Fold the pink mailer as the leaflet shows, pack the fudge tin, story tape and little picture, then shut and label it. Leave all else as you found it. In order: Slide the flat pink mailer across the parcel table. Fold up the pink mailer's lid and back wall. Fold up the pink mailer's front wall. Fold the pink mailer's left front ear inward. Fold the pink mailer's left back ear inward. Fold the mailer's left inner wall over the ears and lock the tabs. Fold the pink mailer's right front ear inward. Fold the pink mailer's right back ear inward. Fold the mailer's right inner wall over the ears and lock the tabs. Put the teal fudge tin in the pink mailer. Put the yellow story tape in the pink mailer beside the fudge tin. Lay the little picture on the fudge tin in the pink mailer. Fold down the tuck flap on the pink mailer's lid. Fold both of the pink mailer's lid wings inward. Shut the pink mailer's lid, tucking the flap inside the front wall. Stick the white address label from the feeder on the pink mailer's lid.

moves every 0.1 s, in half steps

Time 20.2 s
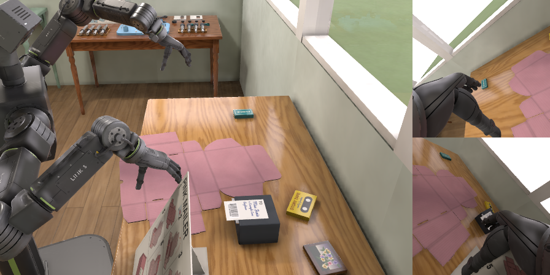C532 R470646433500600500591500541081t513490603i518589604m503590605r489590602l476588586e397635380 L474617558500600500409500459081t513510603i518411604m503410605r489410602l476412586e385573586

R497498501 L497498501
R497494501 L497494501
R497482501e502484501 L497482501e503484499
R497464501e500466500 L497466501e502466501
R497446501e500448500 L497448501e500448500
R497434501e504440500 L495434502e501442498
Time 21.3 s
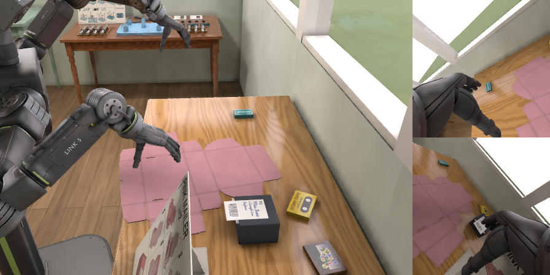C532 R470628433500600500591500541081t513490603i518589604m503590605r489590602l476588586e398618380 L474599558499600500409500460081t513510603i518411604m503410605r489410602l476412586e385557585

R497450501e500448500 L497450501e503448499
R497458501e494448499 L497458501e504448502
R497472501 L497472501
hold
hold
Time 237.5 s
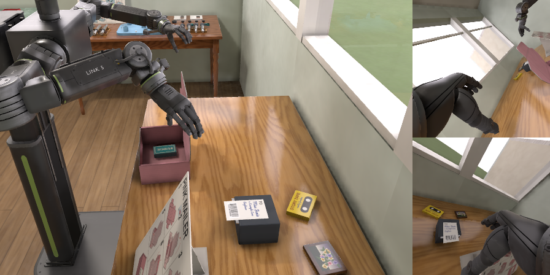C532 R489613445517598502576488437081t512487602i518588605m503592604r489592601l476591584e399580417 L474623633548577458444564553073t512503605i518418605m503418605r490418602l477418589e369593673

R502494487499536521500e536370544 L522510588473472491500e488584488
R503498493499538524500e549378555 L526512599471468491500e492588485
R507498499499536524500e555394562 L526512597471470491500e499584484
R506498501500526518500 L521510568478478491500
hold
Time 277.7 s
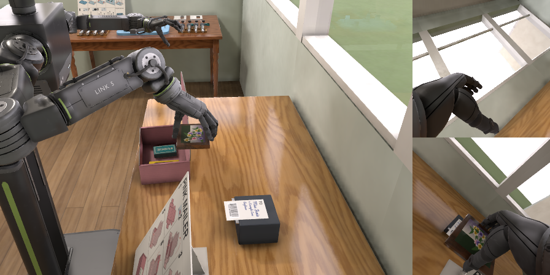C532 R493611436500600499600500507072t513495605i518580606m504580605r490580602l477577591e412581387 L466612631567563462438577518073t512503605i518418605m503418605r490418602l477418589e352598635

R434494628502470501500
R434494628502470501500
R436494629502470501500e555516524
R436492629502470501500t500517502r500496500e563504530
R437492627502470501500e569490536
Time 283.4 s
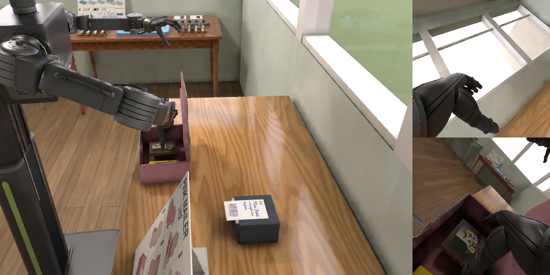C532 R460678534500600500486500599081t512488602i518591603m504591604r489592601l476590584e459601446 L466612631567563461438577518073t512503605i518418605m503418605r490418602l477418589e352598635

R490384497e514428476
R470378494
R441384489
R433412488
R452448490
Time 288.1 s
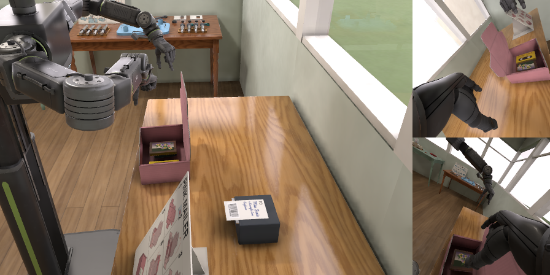C532 R448623514483595525523480595044t513501605i512578605m505537562r492534556l482532550e445578409 L458637603505599489426511567044t513499605i513423607m505463562r492467556l482467550e369579641

R521458457518516509500e463500462 L481572391525522526500r500499500e590484497
R525466457521516508500e446502450 L479574383522520519500i500497498e594494494
R532472456522514506500 L479574379520518514500t500493501i500499500e598504490
R539478456523514507500 L479574377517518510500t501474499i501519501m500500498r500500498l500500499e610504480
R544484459523512507500 L478570374514516509500t503457491i503539495m500500497r500500497l500500498
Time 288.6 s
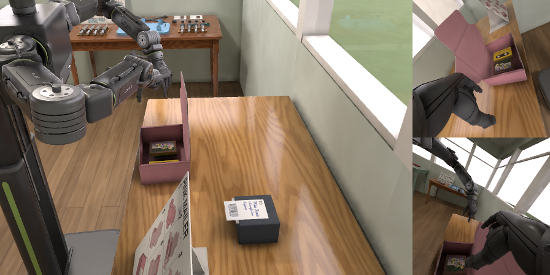C532 R455616506481590540534467588044t513501605i512578605m505537562r492534556l482532550e433578398 L454653580491599506436490577026t513486605i513432608m505463562r492466555l482467549e389577639

R548490461524510505500 L477564373508512506500t504455485i504545489
R552498461525510503500 L478554372501506503500t499521500i499480497m500500501r500500501l500500501
R556502463524510501500 L477542369494500499500t497518506i497480502
R558506463525510499500 L477528364484494497500t498519505i498485501
R561508465525508499500 L475514364476488495500t500508500i500497499m500500501l500500501
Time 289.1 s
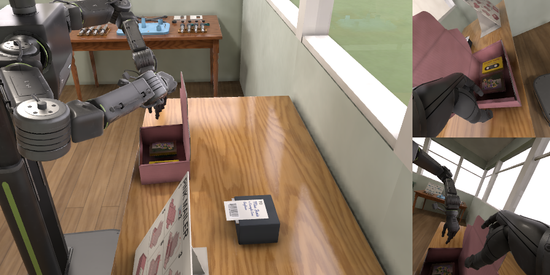C532 R467616499483580557541453579044t513501605i512578605m505537562r492534556l482532550e426584394 L449663552490599504439490578020t513482605i512436606m505463562r492466555l482467550e409584631

R563510466527508500500 L475504364470482492500t500511499i500493499
R564512464527508500500 L477498364467480491500t500516500i500486500
R563512466527508500500 L476496366463478489500t500513500i500488500
R561512465526508497500e497552510 L477496367463476489500e513614446
R560510467526508497500e500558513 L476496366461476488500e507618435
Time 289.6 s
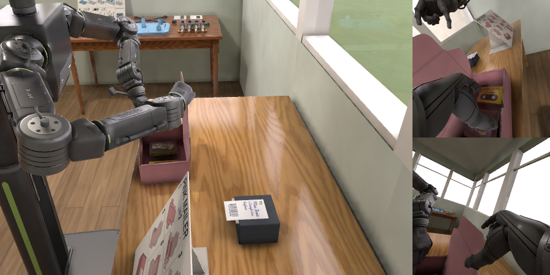C532 R481618492486568572544439566044t513501605i512578605m505537562r492534556l482532550e425592394 L444663523497598480428512569044t513499605i513422606m505463562r492466555l482467550e416603622

R561512465527508500500e500562518 L477496367463476489500
R551510472522506500500e502554519 L480496388469480490500
L488496432481486493500
R512502494
hold
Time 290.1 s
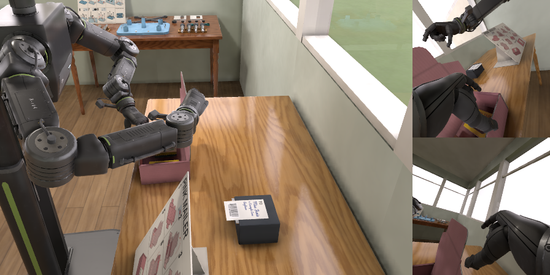C532 R489619487489559580546432557044t513501605i512578605m505537562r492534556l482532550e425601397 L442662505504593465423525558045t513500605i513422606m505463562r492466555l482467550e416621610

R496498503500502500500
hold
hold
hold
hold
R497498505
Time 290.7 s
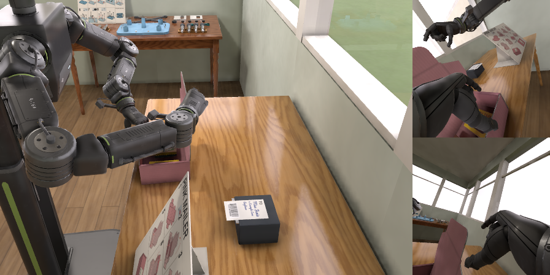C532 R489619487489559580546432557044t513501605i512578605m505537562r492534556l482532550e425601397 L442662505505593465422526558045t513500605i513422606m505463562r492466555l482467550e416621610

L497502501
hold
R496498503
hold
hold
R492512525 L496522503
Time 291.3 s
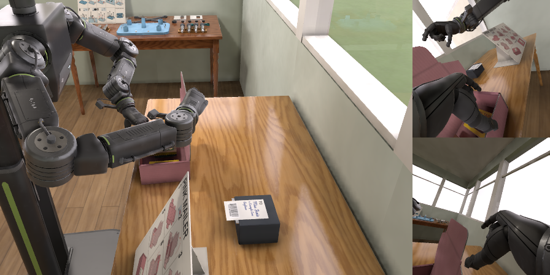C532 R489619488489559580546432557044t513501605i512578605m505537562r492534556l482532550e425601397 L442663505505593465422526558045t513500605i513422606m505463562r492466555l482467550e416622609

R489526550500498500500e512542526 L496544503
R486536566e514560536 L496562505
R487538569e510566540 L496564505
R487538563499500497500e508562539 L494560504
R488538557500498496500e505558540 L491552500
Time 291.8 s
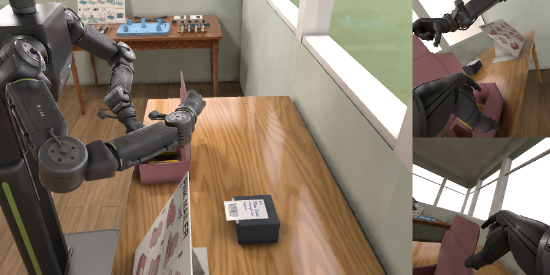C532 R487626499488559580546432557044t513501605i512578605m505537562r492534556l482532550e427612403 L442674505504593464422526558045t513500605i513422606m505463562r492466555l482467550e412626608

R490526540506492487500e502560543 L489540499
R494514522512484479500e495564547 L487530498
R495504506518480471500e492566549 L489518499
R495502497524478469500e489566555
R496500494528480469500e489564559
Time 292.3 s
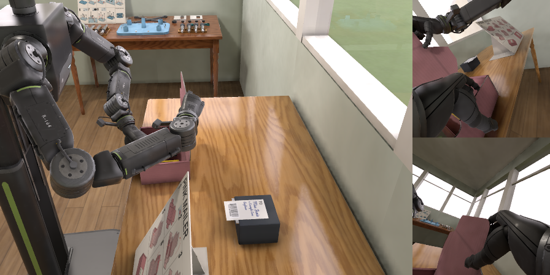C532 R486629504488554583529422555044t513501605i512578605m505537562r492534556l482532550e426624412 L440680505505593464423526558045t513500605i513422606m505463562r492466555l482467550e409629607

R496500494530482470500e492560563
R493502497521484466500
R489504499512488461500
R487504500506492456500i501498500
R487504500506494454500t499505500i501493501r500500499 Lm500501501
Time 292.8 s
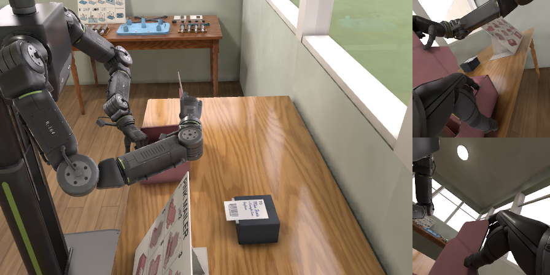C532 R484629503491545589502411545044t515501605i512579605m505537562r492534556l482532550e425633421 L440680505505593465423526558045t513500605i513422606m505463562r492466555l482467550e409629607

R487506498506494452500t498510500i501487501m500500497r500500497l500500498
R487508500506494452500t497511500 Lm500501502
R486510502504496451500t496507500i501494501l501500498e500502504
R483512503502496450500t495501500i501500500m500500497r500500498l501500498e499500497
R483514503499498451500t495496500i501502500r500500498e498498495 Lm500500501
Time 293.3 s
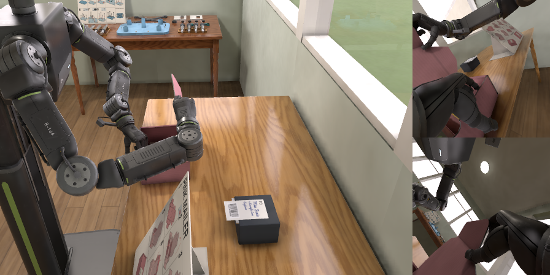C532 R482630502504543590471414542031t518510605i512572606m505537559r492534553l483532548e424634423 L440680505505593465423526558044t513500605i513422606m505464562r492466555l482467550e409629607

R484516506495498451500t495494500i501502500r500500498
R485516508490498451500i501502500r500501499l500501499 Lm500499501
R486518511485498453500t495492499m500500501l500501500
R486518511479498456500i501501500m500500502r500501501l500501501
R488518512473498460500t495492499
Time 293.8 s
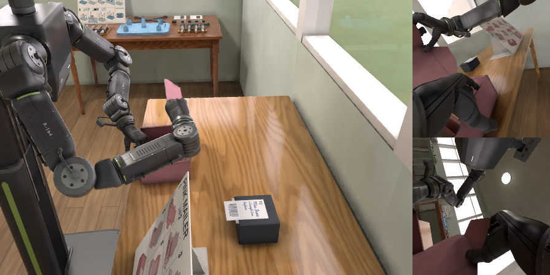C532 R480633503517545588444431546034t517510605i511576605m505537558r492534552l482533546e423634421 L440680505505593465423526558045t513500605i513422606m505463562r492466555l482467550e409629607

R489518513466500464500m500500502r500500502l500500502
R491518514460500467500
R493518514457504475500i503499501
R494520517454508480500m500500501e521464475
R496520518455514487500t497493500
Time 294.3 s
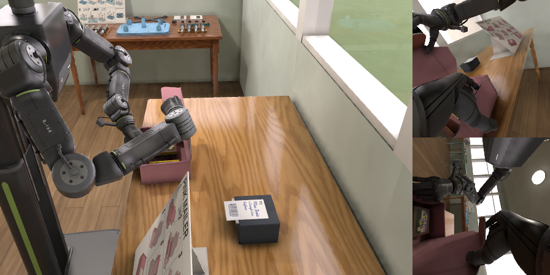C532 R478637505529562573433459562037t515508605i510578605m505537560r492534554l482533548e425629416 L440680505505593465423526558045t513500605i513422606m505463562r492466555l482467550e409629607

R495518515459518493500
R497514512470514497500m500500501r500500501
Ri502499500
R498504504493504501500
hold
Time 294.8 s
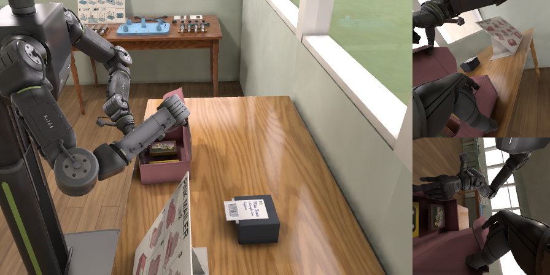C532 R478640506536574557437473573041t513503605i511578605m505537561r492534554l482533548e428624414 L440680505505593465423526558045t513500605i513422606m505463562r492466555l482467550e409629607

hold
hold
Rl500500501 L504472502
L508444506498502499500
L513420524500510496500
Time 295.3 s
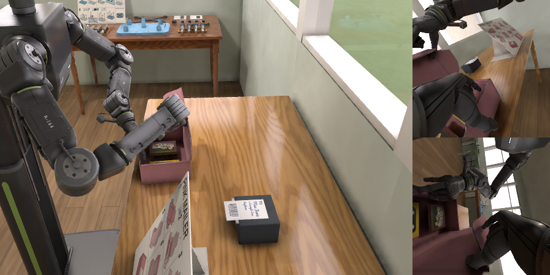C532 R478640506535574557438473573041t513503605i511578605m505537561r492534555l482533549e428624414 L441675505505593464423526558045t513500605i513422606m505463563r492466555l482467550e410628608

L511414545500520491500m500500499
L512416568502532487500
L511418583502540483500
L509422591502544483500e501352580
L508422595502546483500e500332569
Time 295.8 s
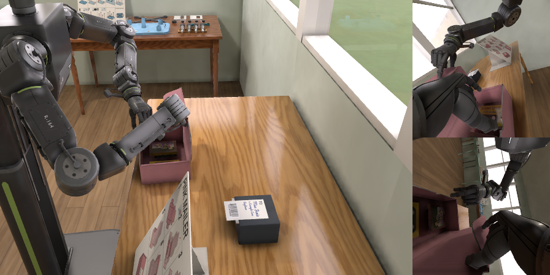C532 R478640506535574557438473573042t513503605i511578605m505537561r492534555l482533549e428624414 L443658520506593464442532575045t513500605i513422606m505463562r492466555l482467550e412607622

L509422596502546483500
L511424592502546483500
L512430586502540483500
L512436577501536485500e495346497
L512440572500534487500e477390502
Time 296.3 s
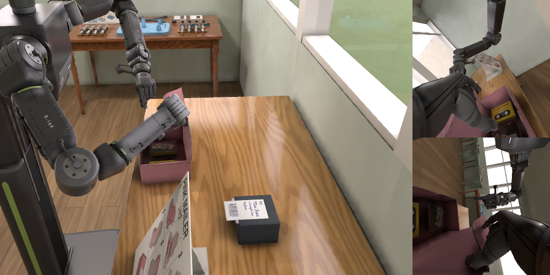C532 R478640506535574557438473573042t513503605i511578605m505537561r492534555l482533549e428624414 L446643538507592462471538588045t513500605i513422606m505463562r492466555l482467550e411571629

L516442572502538486500e465428508
L522446575505542485500e464454509
L535452570508544484500e480478506
L549460559508546484500e500498500
R499502502 L565468545506546483500e528516489
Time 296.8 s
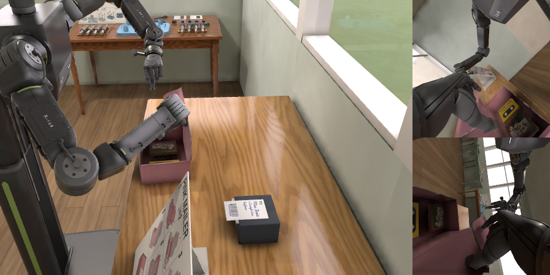C532 R478640506535574557438473574042t513503605i512578605m505537561r492534555l482533549e428624414 L453632551507592462503538593045t513500605i513422606m505463562r492466555l482467550e405562631

L575476534504546482500e544526481
L583480527504544482500e558532472
L585484521502544481500e567530463
L586488519502544481500
L580498514502542483500
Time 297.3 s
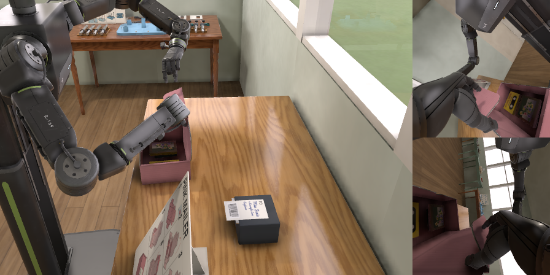C532 R478640506535574557438473574042t513502605i512578605m505537561r492534555l482533549e428624414 L470629557507592462538533586045t513500605i513422606m505463562r492466555l482467550e417567625

L558522508502530487500
L533542500502518492500
L508550497
R498500499499502502500 L494544495
R499492493500506509500 L487538494
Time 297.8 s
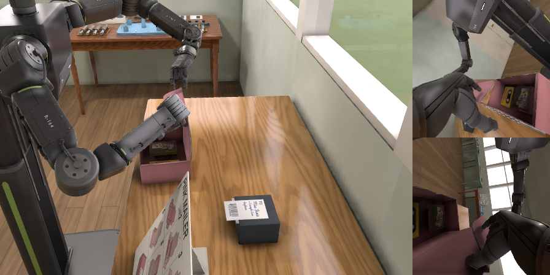C532 R478640506535574557438473574042t513503605i512578605m505537561r492534555l482533549e428624414 L476636557506592461548531582045t513500605i513422606m505463562r492466555l482467550e425573619

R501484485497510516500 L487530496
R503478475484512519500 L488520497
R506478470471512519500t500498500i501499501m500500501r500499501 Li500501500
R509478467461512517500l500499501
R509480467455508516500i500501500 Li501503500
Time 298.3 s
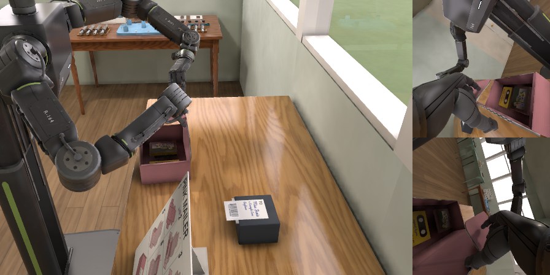C532 R479636500529586541448478582043t514501605i513578606m505537562r492534555l482533550e431619412 L474639556506592461549531582046t513500605i512420605m505463562r492466555l482467550e425574619

R511482472455502516500t499498499e555440506
R511484477456494519500e564430515
R513484482456490519500e566424521 Li501504501
R514486485459486520500t500501500e565426531
R513492491471476519500e559432535
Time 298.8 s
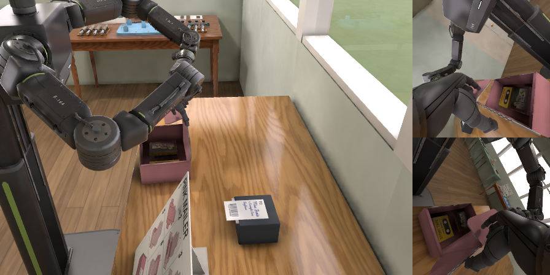C532 R481634495515598513445497583045t513500604i513578605m505537562r492533556l482532550e443605414 L474639556506592461549531582046t513500605i513420605m505463562r492466555l482467550e425574619

R513500495482466518500e555428538 Li500505501
R513506500493460519500e553420541
R513508500502462519500e544418537 Li500506501
R511514496519476516500e522442515
R505520494534490512500e501476494
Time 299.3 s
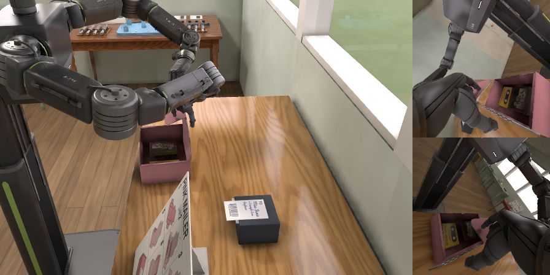C532 R483636495499599516427489568044t513501604i513578605m505537562r492533556l482532550e453590421 L474640556506592461549531582046t513500605i512421605m505463562r492466555l482467550e425574619

R502526492544500510500e488512483 Li501506501
R499528493542504509500 L499502497
R498520495530504506500 Li501506501
hold
Li500505500
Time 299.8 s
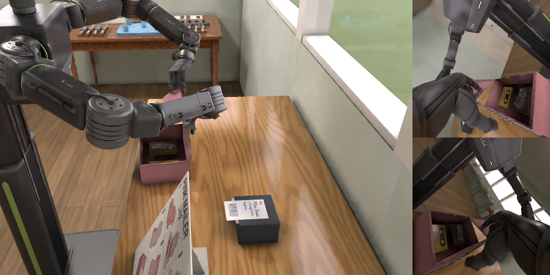C532 R484640495495593538429470564044t513501604i513579605m505537562r492533556l482532550e450593418 L474640556506592461549531582045t513500605i513422606m505463562r492466555l482467550e425574619

Ri500499500
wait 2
Ri500499500
hold
Ri500498501
R498502499 Li501504501
hold
Ri501498500 Li501503501
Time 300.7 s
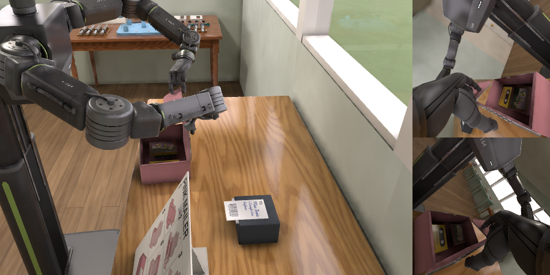C532 R483640495495592538429470564044t513501604i512579606m505537562r492533556l482532550e450594417 L474640556506592461549531582045t513500605i513423605m505463562r492466555l482467550e425574619

R499500502500500500500
Li500503501
hold
R497502501497504501500 L496502503502496501500
R495506502495508502500 L493506505505490503500
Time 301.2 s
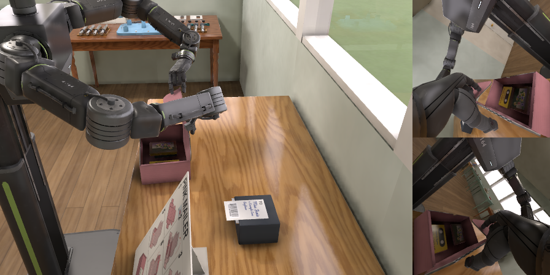C532 R484640495495592538430470564044t513501604i513578605m505537562r492533556l482532550e450594418 L474640556506592461548531582045t513500605i512422606m505463562r492466555l482467550e425574619

R491510500500516504500 L490510506500482504500
R490512497511522505500 L488514507489476504500
R488512497519530507500 L486514506479468501500i501504500
R487512496522536509500 L484512506476464499500
R485510495522540509500 L483512503476462499500
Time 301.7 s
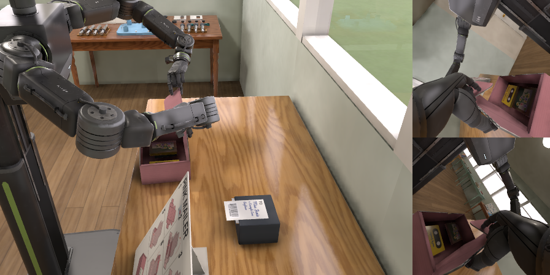C532 R482642495497589545442462572044t512501604i513578605m505537562r492533556l482532550e445596412 L472642557512589456533539586045t512500605i513422605m505463562r492466555l482467550e419578625

R482510496524540509500t501500500 L481512502475460501500t500499500i500503500
R482510496525540508500i499499501 L482510500475460501500t501493501i500507501m500500499r500500499l500500499
R483512498527538509500t503500501 L482512500472460502500t502492501i500508501m500500497r500500498l500500498
R482510500526538510500t504501501i498498500e445534467 L483510498472462502500
R479508501526538510500t505501501e441538470 L482508496471462501500m500500497r500500498l501500498
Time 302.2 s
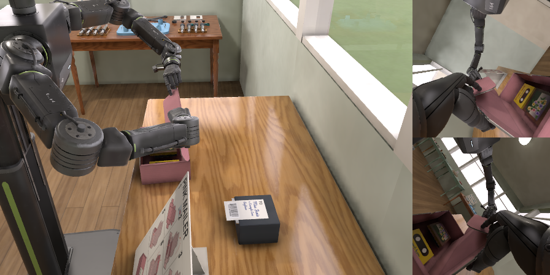C532 R479643495506580560466446577046t509499604i513578606m505537562r492533556l482532550e434601404 L469643556524580445509555583041t509496605i514423606m505463560r492466554l482467548e407585632

R479506503527536513500t506502501e441544476 L482506491470464503500m500500497r500500498l501500498
R478506505529534514500t508503501e442546481 L481506489469466505500t504497500i499505500r500500498
R479506507532530517500e445552489 L482506487465470508500t504498500i498503500m500500497r500500498l500500498
R479508507534526521500t509503500i499500500e447558499 L484508488462474510500t504500500i498501500l500499499
R482508509538520523500e451566510 L486510487459480511500t504501500i498499500m500500499r499499499
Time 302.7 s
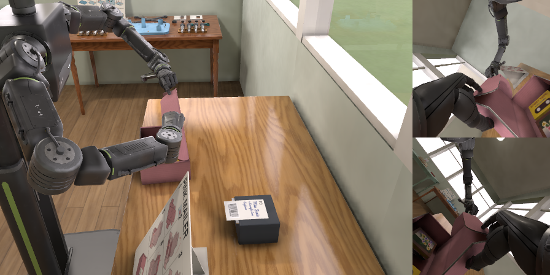C532 R476644496514569571487430571044t510500605i512577605m505537562r492533556l482532550e423611400 L467644554535569436492570571038t508495604i514425606m505463556r492466551l482467546e398594634

R483510512540516524500t508502500i500501500e450574520 L488510483457484510500t504502500i499499500m500500502
R485510513541512520500e449582531 L491512482454488507500t504502501i499499500r500499501l500500501
R486510511543508516500e448590544 L491510482454492502500t504502501m500500503r500500502l500501502
R481510507538502505500e450582545 L485512484463496493500i499500500
R473512500525498490500t503502500e453564537 L476512486479502483500t504498500i500503500m500500502
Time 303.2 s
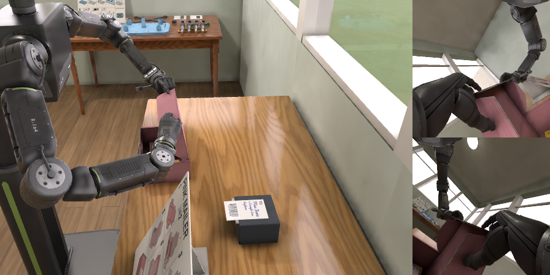C532 R472645498512547588503412547044t516501604i512579605m505537562r492533556l482532550e413626406 L464645551538546420483589543044t509498605i513422606m505463559r492466552l482467547e396604632

R465514499516496477500t502501500e457548528 L468514489492504474500t504494501i500508501m500500501
R460516496509494471500t501501500e459540525 L462516491501506470500m500500499l500499499
R458518495507494468500t500502500e462536524 L460518492504508469500r500500499
R461520494506492470500i501499500e463534526 L460520492506508470500t503494500
R462522495504492469500t500502500e466534528 L462522491506508470500
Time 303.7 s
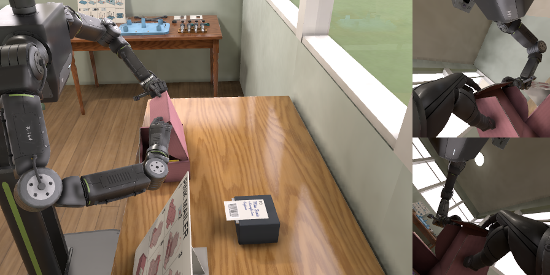C532 R466648498516538591487409540045t515500604i512578605m505537562r492533556l482532550e404635411 L458647550543537418501591542041t510497605i512424606m505463558r492466552l482466547e395607631

R464524496504492469500t500502500e471530528 L464526492506508470500
R467526495504492469500t500503501 L466528492506508470500
R467528495503492470500t500504501 L468530493505508471500i501506500
R469530496501492470500t500504501 L468530493507508472500t503496500m500500499r500500499
R470530497499492471500 L470530494510508474500t503496500i501506500m500500498r500499498l501500499
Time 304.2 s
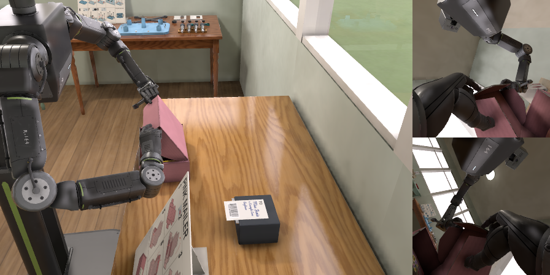C532 R459653497519531593463414536044t513500604i513578605m505537562r492533556l482532550e399639415 L451653548547530417524586545038t510494605i512425606m505463558r492466552l482466547e395611629

R471530495496492471500t500504500 L471532495515508474500l500500498
R472530493493492472500t501504500 L473532496517508475500i500504500
R478526494493492477500 L479526497514508480500t502499500i500503500l501500500e508498497
Rt502503500 Lt502501500i500502500m500500501r500500501l501500501
R494506499 Li500501500m500500502r500501502l501500502
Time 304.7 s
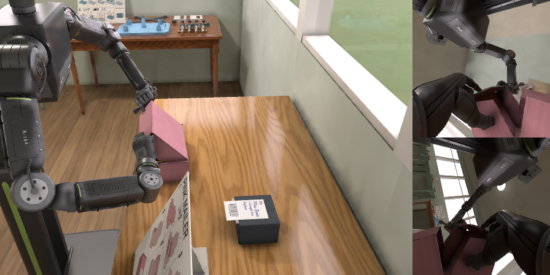C532 R454659495520531593447424537042t513502604i513578605m505537562r492533556l482532550e398639415 L446659548547530417540576551036t511493604i512426606m505463556r492465550l482466545e395611629

Rt503502500 Lt501501500i500501500r500501502
Lt501501500i500501500m500500502r500501502l500501502
Lm500500502
Lt501501500i500501500r500500502
Ll500500501
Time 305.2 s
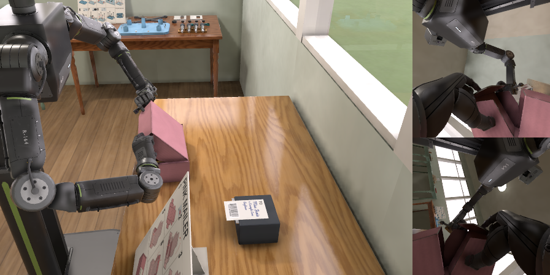C532 R454659496520531593446424537042t514502604i513578605m505537562r492533556l482532550e398639415 L446659548547531417540576551039t511495604i512424605m505463560r492466553l482467548e395611629

R497498501497502501500t502501500 Lt501501500m500500501
R495494497488506503500
R490488493473510505500e489468455
R487484489462514506500e490450438 Lm500500501
R486482489457516506500
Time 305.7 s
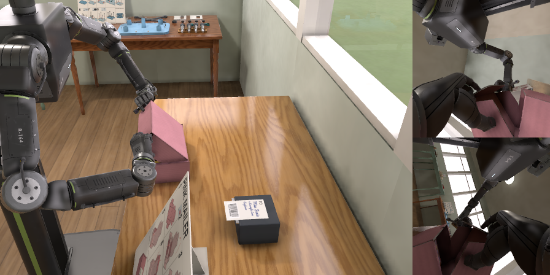C532 R453658494524546586451430551042t515502604i513578605m505537562r492533556l482532550e397635409 L446659548547530417540576551040t512495604i512424605m505463561r492466554l482467549e395611629

R486480489455516505500
R487478489457516506500t498498501
R486468491457514506500t497498500
R486458493461514508500t497498500
R488452501471514515500
